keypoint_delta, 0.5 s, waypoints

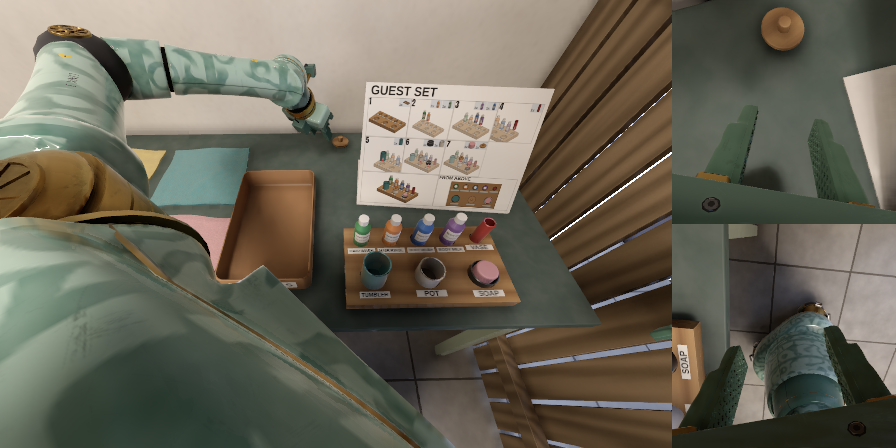R 447 341 33, -1 100 -2, 34 -1 -94, 59. L -42 403 597, 28 85 45, 86 -1 -52, 40. Base. Head 42 55. Camera 1350, 0 82 58, 100 0 0

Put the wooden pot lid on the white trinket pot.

L535549584501499501501499502 B500500500
